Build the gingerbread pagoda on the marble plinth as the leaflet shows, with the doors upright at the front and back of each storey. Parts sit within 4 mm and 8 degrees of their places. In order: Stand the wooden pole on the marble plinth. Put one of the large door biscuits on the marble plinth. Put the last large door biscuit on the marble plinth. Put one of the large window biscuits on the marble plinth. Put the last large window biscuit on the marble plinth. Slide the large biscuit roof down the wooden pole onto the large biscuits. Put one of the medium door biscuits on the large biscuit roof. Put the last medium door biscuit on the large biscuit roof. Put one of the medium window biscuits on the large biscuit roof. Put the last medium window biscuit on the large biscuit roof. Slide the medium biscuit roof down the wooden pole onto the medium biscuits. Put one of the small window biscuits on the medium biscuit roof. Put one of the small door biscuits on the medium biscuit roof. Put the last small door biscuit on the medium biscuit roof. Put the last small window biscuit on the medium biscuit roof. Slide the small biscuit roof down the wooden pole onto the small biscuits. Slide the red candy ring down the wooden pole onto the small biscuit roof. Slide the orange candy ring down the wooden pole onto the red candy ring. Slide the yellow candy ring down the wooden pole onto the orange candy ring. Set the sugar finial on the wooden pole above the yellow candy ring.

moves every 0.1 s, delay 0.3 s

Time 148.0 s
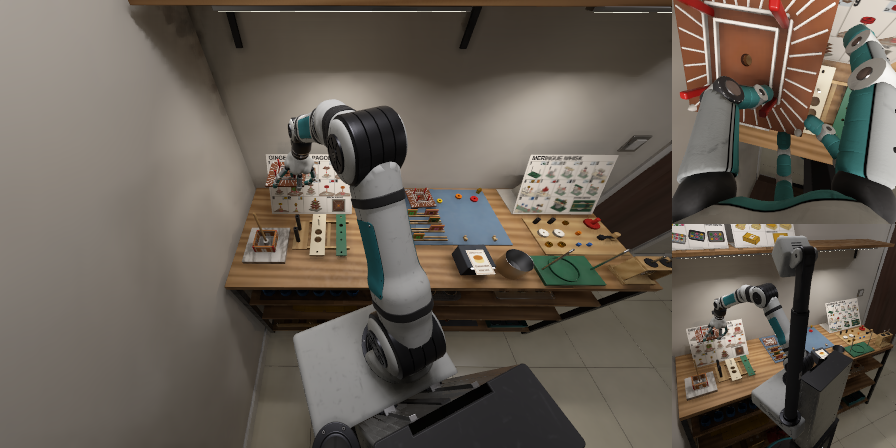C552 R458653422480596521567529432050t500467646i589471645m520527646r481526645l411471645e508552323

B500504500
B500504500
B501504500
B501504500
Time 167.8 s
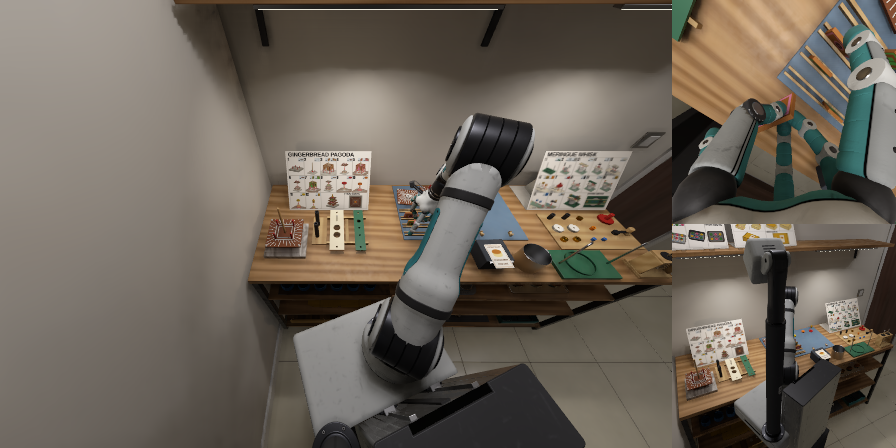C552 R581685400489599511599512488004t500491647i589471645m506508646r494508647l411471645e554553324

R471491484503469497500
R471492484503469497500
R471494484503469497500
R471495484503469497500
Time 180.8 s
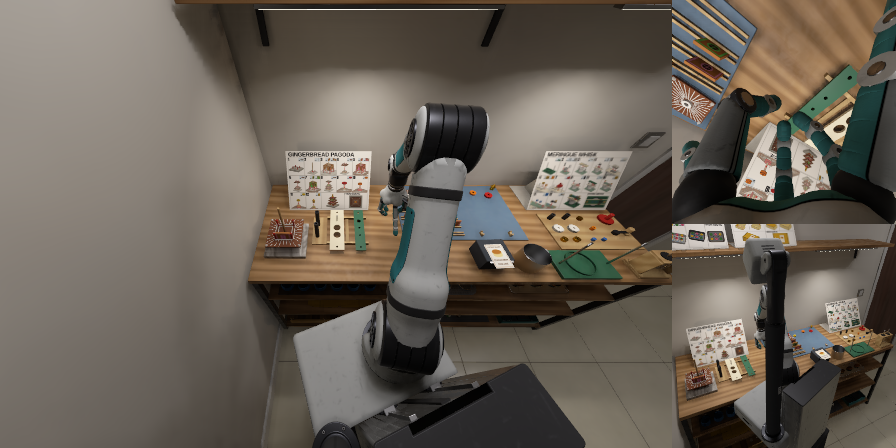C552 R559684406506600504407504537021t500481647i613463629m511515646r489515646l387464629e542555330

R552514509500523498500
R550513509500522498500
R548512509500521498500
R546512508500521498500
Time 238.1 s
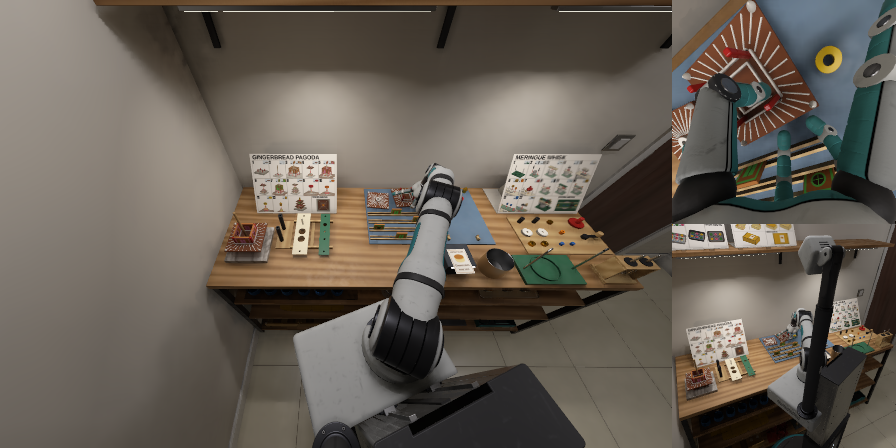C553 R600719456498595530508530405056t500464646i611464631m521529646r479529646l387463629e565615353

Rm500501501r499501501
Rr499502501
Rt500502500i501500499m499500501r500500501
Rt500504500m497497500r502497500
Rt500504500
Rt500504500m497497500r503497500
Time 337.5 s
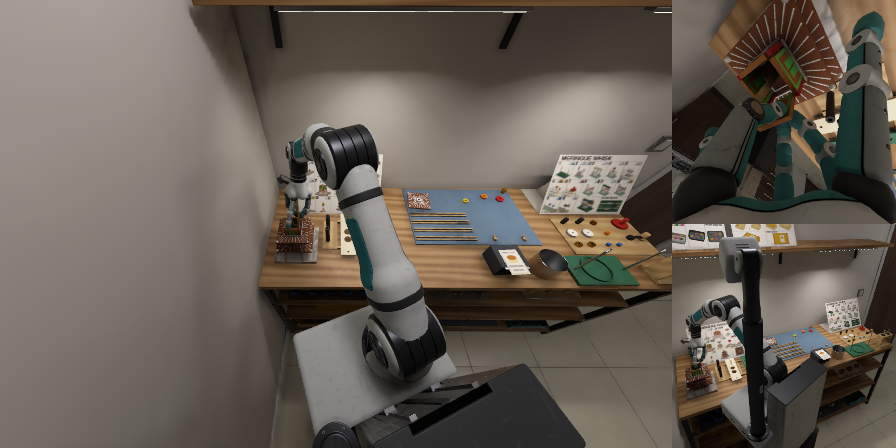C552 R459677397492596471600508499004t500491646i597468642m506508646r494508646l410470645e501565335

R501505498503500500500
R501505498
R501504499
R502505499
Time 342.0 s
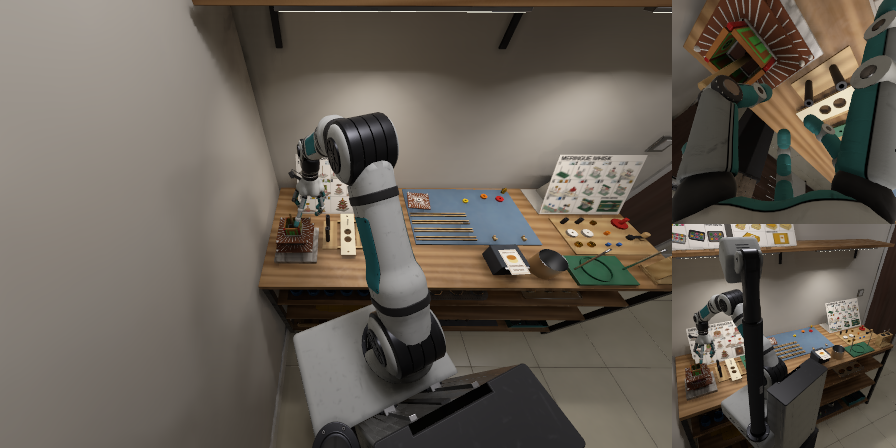C552 R475672403495599489600505492058t500462647i610464632m522530646r478530647l388464630e509556329

R516504509503502497500t500489500m507510500r493510500
R507501503t500489500m507510500r493510500
Rt500489500m507509500r493509500
Rt500489500m507509500r493509500
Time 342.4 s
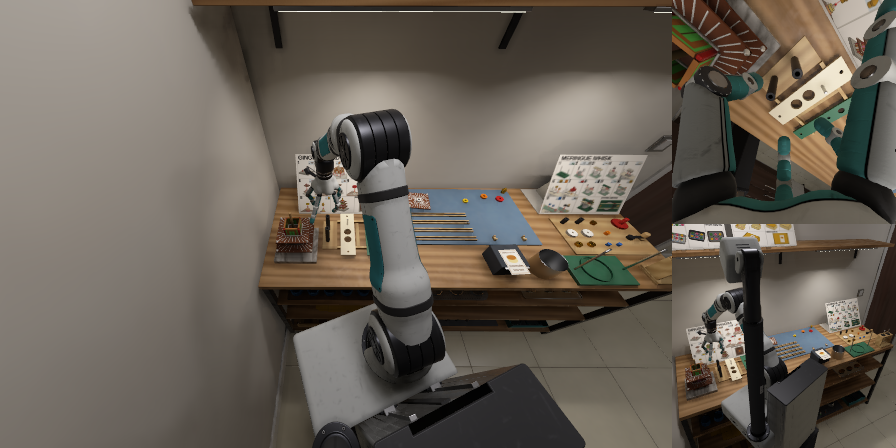C552 R486675410499600499599500488083t500450647i610464632m529540647r471540647l388464630e512556329

Rt500489500m507509500r493509500
Rt500489500m507510500r493510500
Rt500489500m507510500r493510500
Rt500489500m506509500r493509500
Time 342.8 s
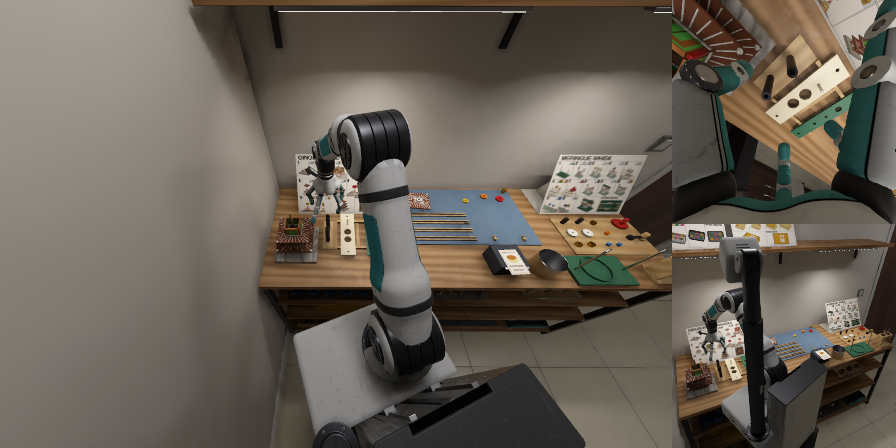C552 R487675411500600499599499488115t500434647i610464632m538552647r462553647l387463629e512556330

hold
B500499500
B499498500
B498496500
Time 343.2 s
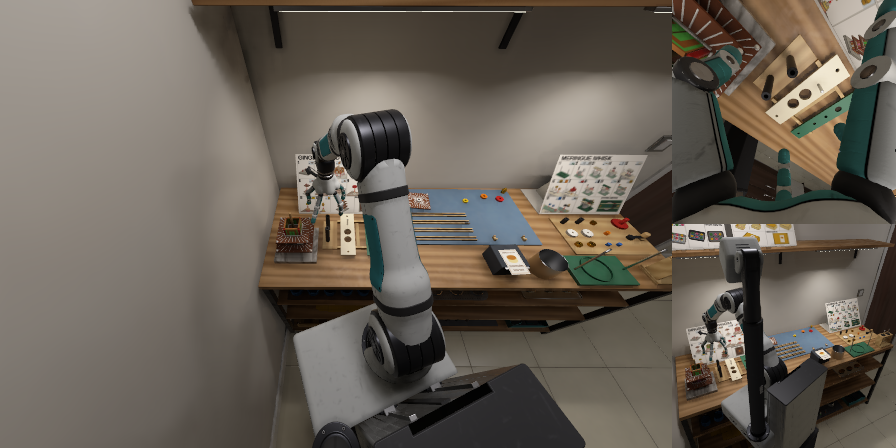C552 R487675411501600499599499488142t500421647i610464632m546563647r454564647l387463629e512556329

B498495500
B498494500
B497493500
B497492500
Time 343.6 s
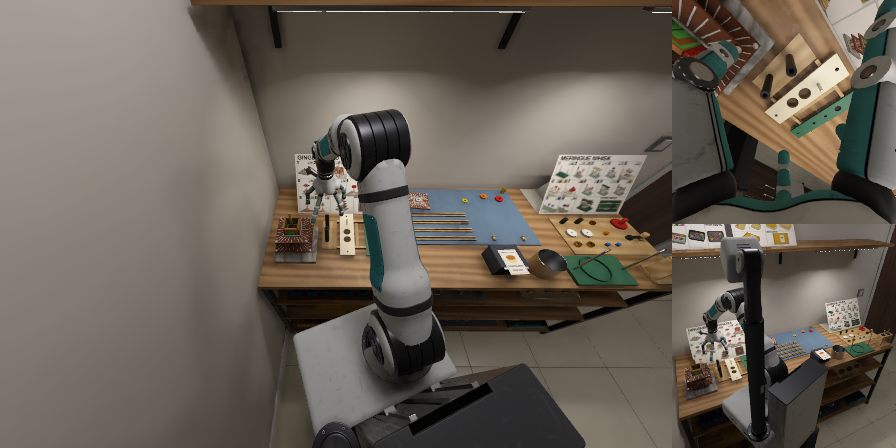C552 R487675411501600499599499488144t500419647i610464632m547564647r453564647l387463629e512556330

B497491500
B497491500
B496490500
B496490500
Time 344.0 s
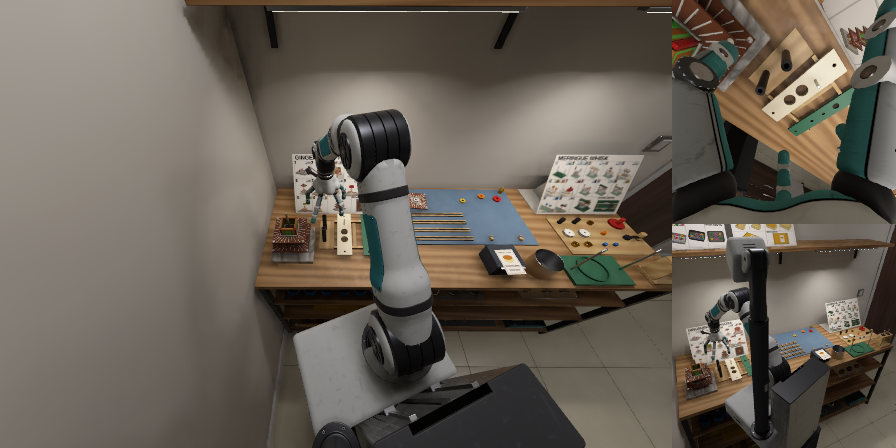C552 R487675411501600499599499488144t500419647i610464632m547564647r453564647l387463629e512556330

B496490500
B496491500
B496491500
B497491500
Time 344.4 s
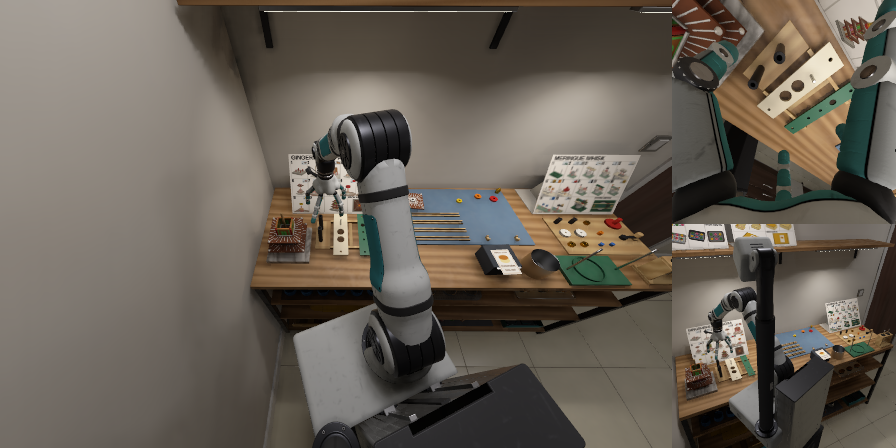C552 R487675411500600499599499488144t500419647i610464632m547564647r453564647l387463629e512556330

B497492500
B497493500
B498494500
B499495500
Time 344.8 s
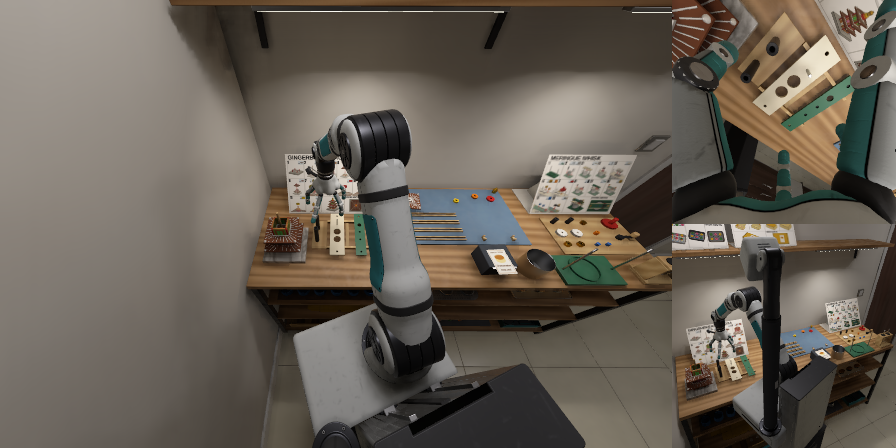C552 R487675411500600499599499488144t500419647i610464632m547564647r453564647l387463629e511556330

B499497500
hold
hold
B500499500
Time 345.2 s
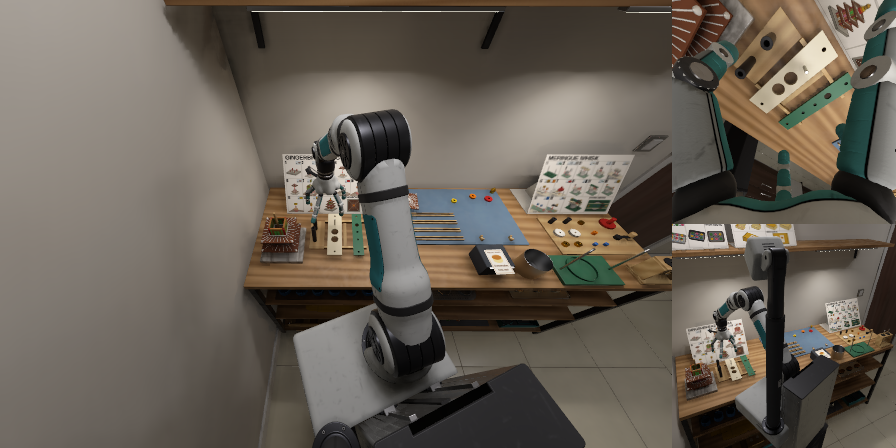C552 R486675411500600499599500488144t500419647i610464632m547564647r453564647l387463629e512556329

hold
hold
B499499500
B499498500
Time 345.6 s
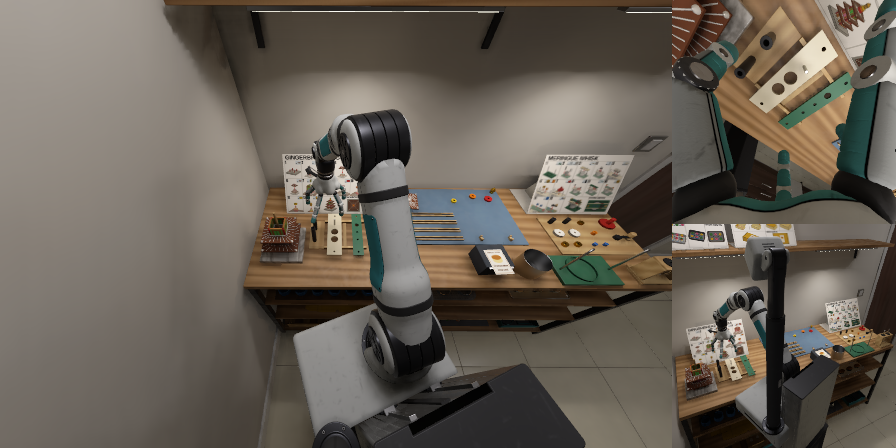C552 R487675411501600499599499488144t500419647i610464632m547564647r453564647l387463629e512556330

B499498500
B499498500
B499497500
B499497500
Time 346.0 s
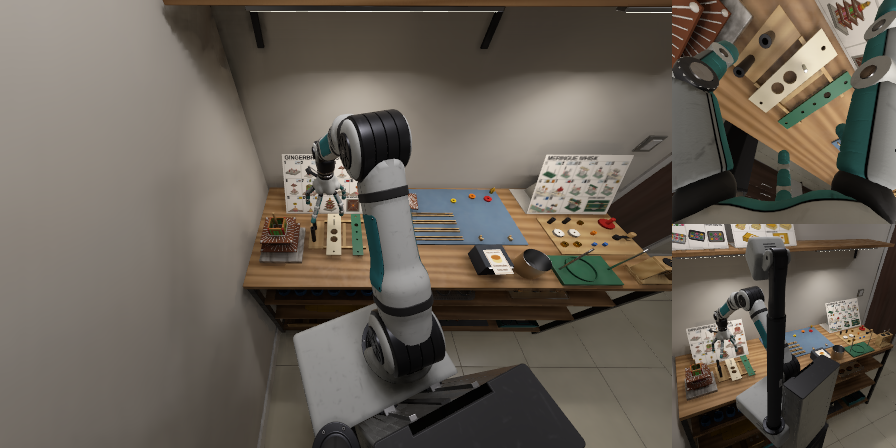C552 R487675411500600499599499488144t500419647i610464632m547564647r453564647l387463629e512556330

B499497500
B498497500
B498496500
B498496500
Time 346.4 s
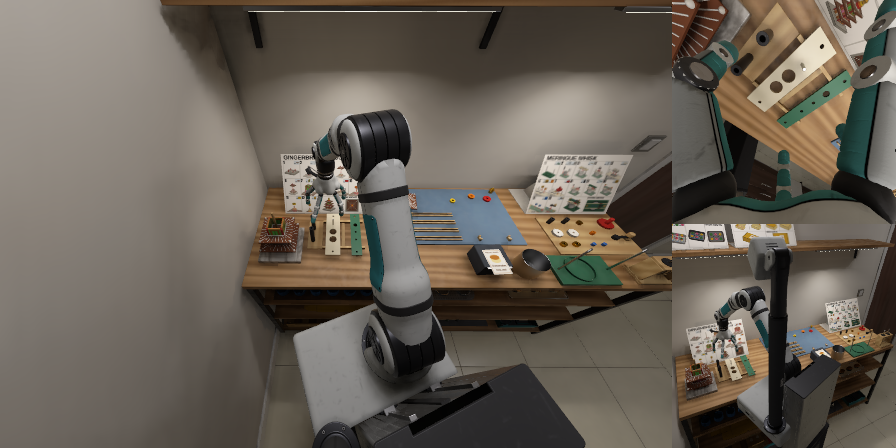C552 R487675411500600499599499488144t500419647i610464632m547564647r453564647l387463629e512556329

B499496500
B499496500
B498495500
B498495500
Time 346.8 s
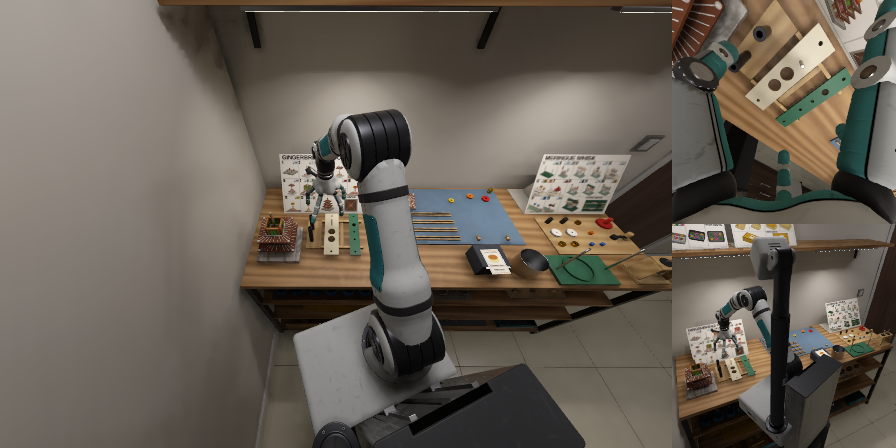C552 R487675411500600499599499488144t500419647i610464632m547564647r453564647l387463629e512556330

B498495500
B498495500
B498495500
B498495500
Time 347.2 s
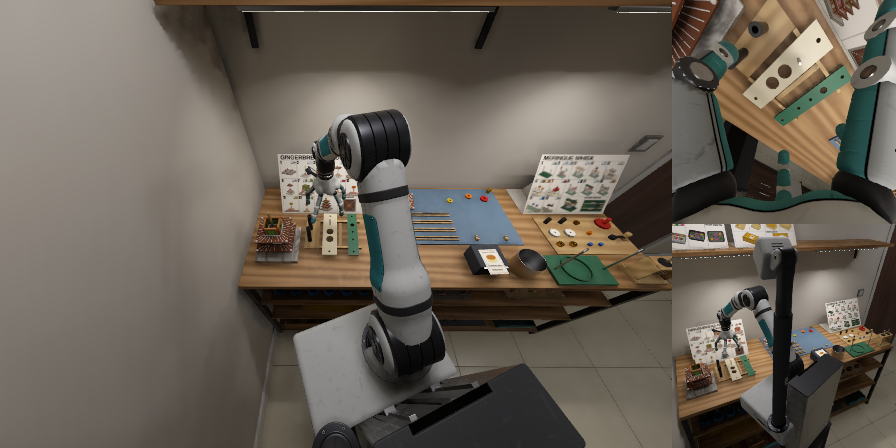C552 R487675411500600499599499488144t500419647i610464632m547564647r453564647l387463629e512556330

B498495500
B498495500
B498495500
B498495500
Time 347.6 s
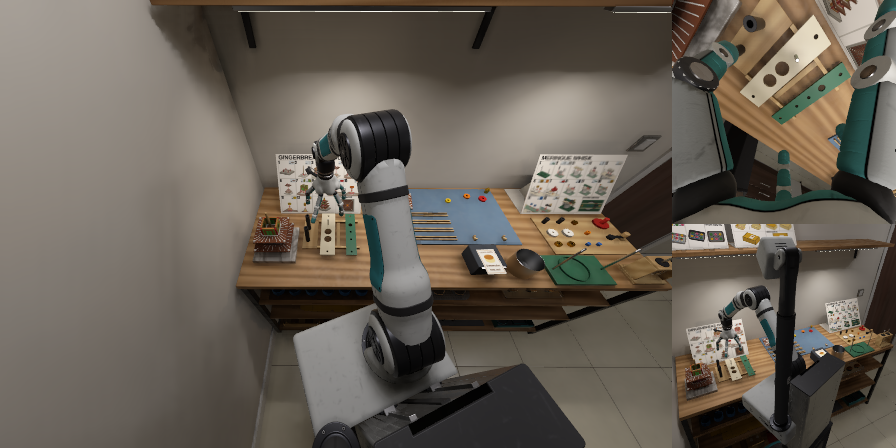C552 R487675411500600499599499488144t500419647i610464632m547564647r453564647l387463629e512556329

B498495499
B498495499
B498495500
B498495501
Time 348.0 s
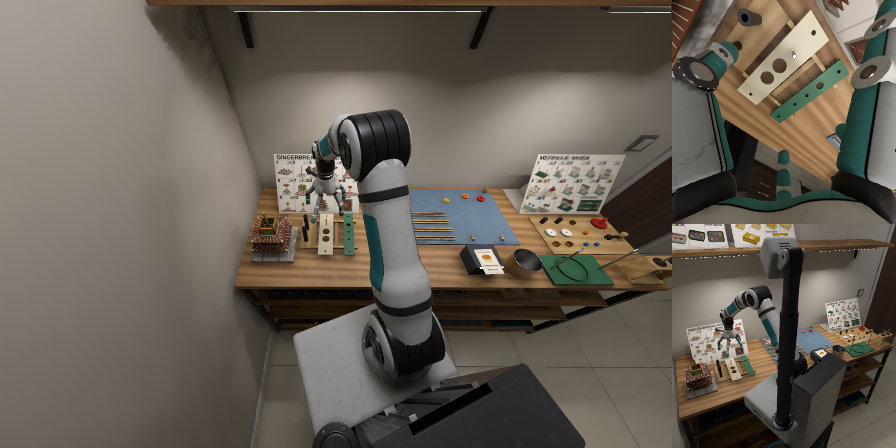C552 R487675411500600499599499488144t500419647i610464632m547564647r453564647l387463629e512556330

B498495500
B498495500
B499495500
B499496500
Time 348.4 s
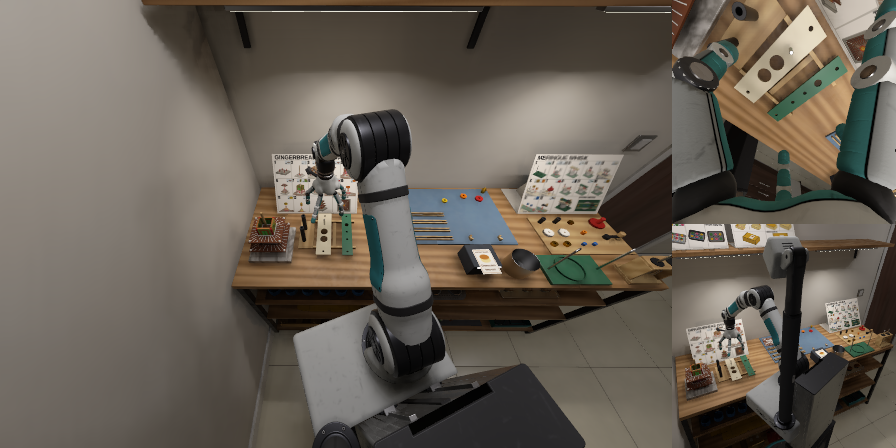C552 R487675411500600499599499488144t500419647i610464632m547564647r453564647l387463629e512556330

B499496500
B498497500
B498497500
B499497500
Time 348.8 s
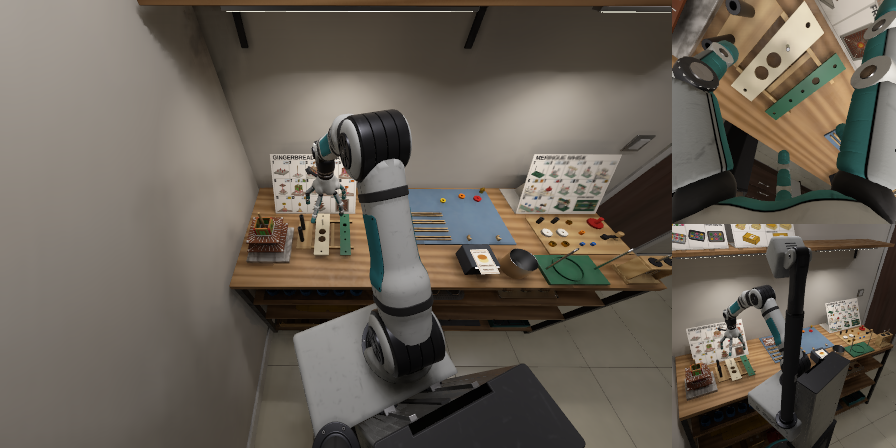C552 R487675411500600499599499488144t500419647i610464632m547564647r453564647l387463629e511556329

B499497500
B499497500
hold
B499498500
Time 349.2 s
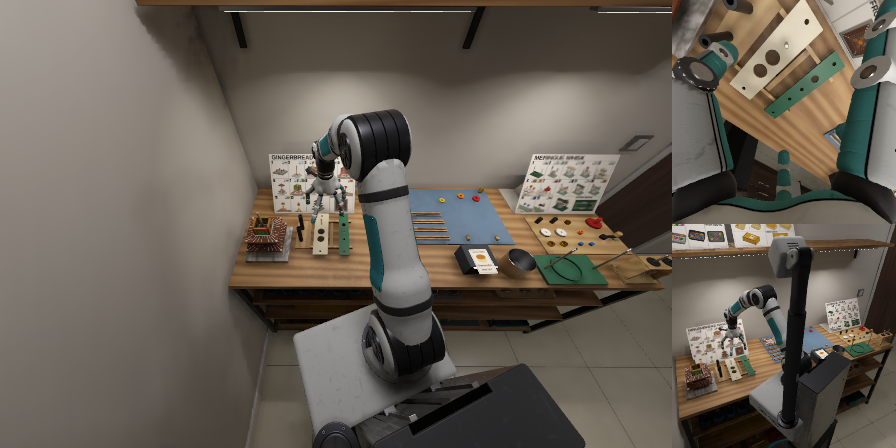C552 R487675411500600499599499488144t500419647i610464632m547564647r453564647l387463629e512556330

hold
B500499500
B500499500
hold
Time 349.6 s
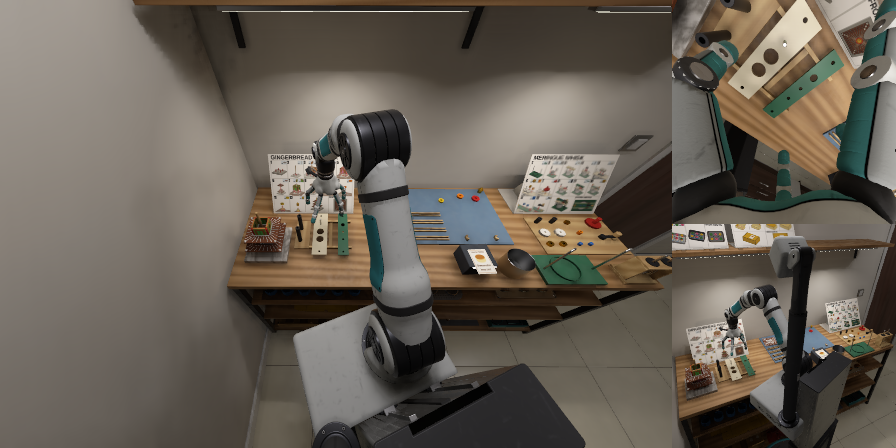C552 R487675411500600499599499488144t500419647i610464632m547564647r453564647l387463629e512556329

B499498500
B496490500
B491477500
B486465500
